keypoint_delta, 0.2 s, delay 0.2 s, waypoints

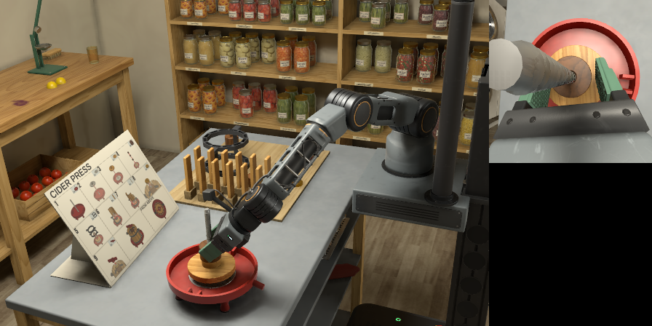R -124 836 1244, -71 69 14, 19 0 98, 65. Base. Camera 971, -2 44 90, 100 5 0

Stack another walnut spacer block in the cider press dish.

R536446496496501529520501522 B500500500
